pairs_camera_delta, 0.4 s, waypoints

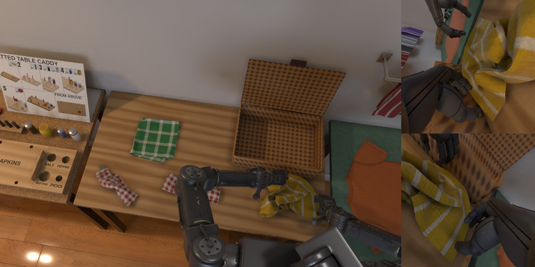R 486 306 1382, 0 45 89, 4 -89 45, 37, tips 13 14 105, 18 64 105, 3 64 105, -11 64 102, -23 67 92. L 324 194 1437, 6 -1 100, -99 -10 6, 35, tips 12 -16 104, 18 -63 105, 4 -63 105, -11 -63 102, -23 -65 91. Base. Camera 1420, 1 -45 -89

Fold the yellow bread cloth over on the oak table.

R: position x=-1 y=+13 z=+25 rotation rx=-0.1 ry=-0.1 rz=-0.1 grip=+1 thumb thumb_x=+0 thumb_y=+0 thumb_z=+0 index index_x=+0 index_y=+0 index_z=+0 middle middle_x=+0 middle_y=+0 middle_z=+0 ring ring_x=+0 ring_y=+0 ring_z=+0 little little_x=+0 little_y=+0 little_z=+0 | L: position x=+1 y=+16 z=+38 rotation rx=+0.4 ry=+0.1 rz=+0.1 grip=+1 thumb thumb_x=+0 thumb_y=+1 thumb_z=+0 index index_x=+0 index_y=+0 index_z=+0 middle middle_x=+0 middle_y=+0 middle_z=+0 ring ring_x=+0 ring_y=+0 ring_z=+0 little little_x=+0 little_y=+0 little_z=+0
